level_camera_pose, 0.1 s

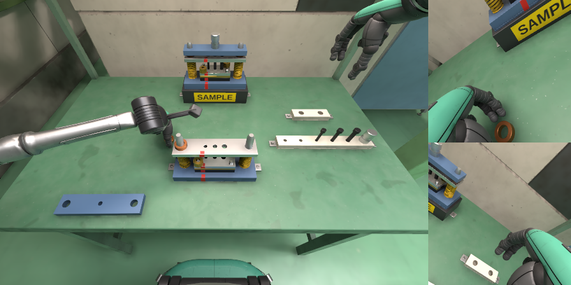R 293 202 385, 0 100 0, 2 0 100, 63, tips 15 8 125, 24 86 126, 6 86 125, -10 40 66, -22 39 59. L -149 450 377, 0 100 0, 26 0 -97, 45, tips 15 -17 124, 24 -77 126, 6 -77 125, -10 -40 66, -22 -39 59. Base. Head 0 44. Camera 465, 0 78 62, 100 0 0
R573551346500600500502500600063t500500500i500500500m500500500r500500500l500500500 L463613344500600500526500403045t500500500i500500500m500500500r500500500l500500500 B500500500 E500500

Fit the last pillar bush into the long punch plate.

R573551346500600500501500600063t500499500i500501500r500500499l500500499 L463613344500600499525499403036t500496500i500505500m500505500
